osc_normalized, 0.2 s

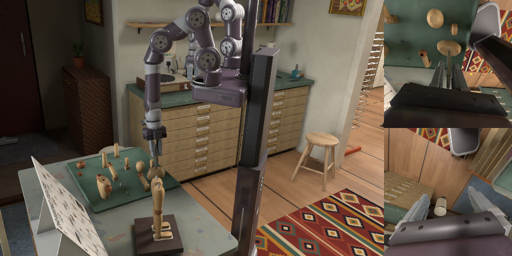R 306 -277 359, 0 0 -100, 0 100 0, 94. L 237 299 133, -14 11 -99, -65 -76 1, 22. Base. Camera -376 1427 799, 34 -86 -39, -92 -38 4

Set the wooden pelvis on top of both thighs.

[0.000, 0.000, 0.000, 0.000, 0.000, 0.000, -1.00, 0.003, 0.002, -0.040, 0.000, 0.000, 0.000, 0.54, 0.000, 0.000, 0.000]
